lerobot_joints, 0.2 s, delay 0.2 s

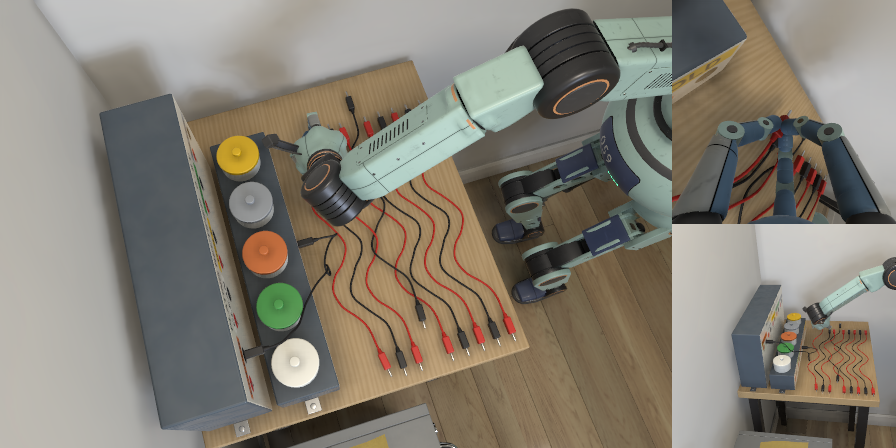R joints -5 53 64 126 -71 3, 609 -135 53, -1 -76 -65, -87 -31 38, 4, tips 0 -12 145, 4 2 142, -11 8 146. Torso joints 229. Camera 668 385 1026, -6 -33 -94, -97 22 -2
{"j1.pos": -5.0, "j2.pos": 52.8, "j3.pos": 64.2, "j4.pos": 125.8, "j5.pos": -71.5, "j6.pos": 3.0, "grip.pos": 3, "thumb_x.pos": 0.0, "thumb_y.pos": -12.0, "thumb_z.pos": 145.2, "index_x.pos": 4.1, "index_y.pos": 2.1, "index_z.pos": 141.8, "middle_x.pos": -10.9, "middle_y.pos": 8.4, "middle_z.pos": 146.1, "t1.pos": 229.2}

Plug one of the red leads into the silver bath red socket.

{"j1.pos": -5.4, "j2.pos": 50.9, "j3.pos": 65.5, "j4.pos": 126.1, "j5.pos": -72.2, "j6.pos": 2.7, "grip.pos": 0, "thumb_x.pos": 0.0, "thumb_y.pos": -5.4, "thumb_z.pos": 141.9, "index_x.pos": 4.5, "index_y.pos": 1.9, "index_z.pos": 142.2, "middle_x.pos": -2.5, "middle_y.pos": -1.3, "middle_z.pos": 140.6, "t1.pos": 229.2}
